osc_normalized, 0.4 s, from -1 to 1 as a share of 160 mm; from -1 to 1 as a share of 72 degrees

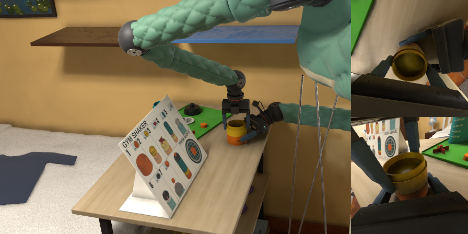R 551 102 28, 9 95 -29, 100 -10 -1, 85. L 551 105 69, 0 0 -100, -65 -76 0, 85. Base. Camera -829 1044 889, 82 -39 -41, -46 -88 -9

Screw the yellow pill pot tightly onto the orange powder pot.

[0.000, 0.000, 0.000, 0.000, 0.000, 0.000, -0.36, -0.006, 0.001, 0.011, 0.000, 0.001, -0.010, -0.78, 0.000, 0.000, 0.000]
